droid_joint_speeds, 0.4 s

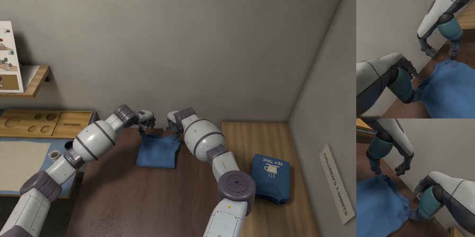R joints 109 13 -96 54 81 -41 10, 971 64 90, 1 0 -100, 81 58 1, 49, tips 21 23 153, 30 93 154, 6 94 154. L joints 82 31 -47 77 40 -67 23, 936 205 90, 0 0 -100, -99 14 0, 49, tips 21 -23 153, 30 -93 154, 6 -93 154. Torso joints 421. Base. Camera 123 -239 1218, 62 21 -75, 29 -96 -2

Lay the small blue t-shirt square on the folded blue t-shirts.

[-0.03, -0.01, -0.08, 0.09, -0.16, -0.01, 0.32, 0.63, 0.000, 0.010, 0.000, 0.000, -0.005, 0.000, 0.000, -0.005, 0.000, -0.10, 0.01, 0.01, 0.06, -0.07, -0.03, 0.17, 0.62, 0.001, -0.003, 0.000, -0.001, 0.003, 0.001, 0.000, 0.000, 0.000, 0.001, 0.000, 0.000, 0.000]
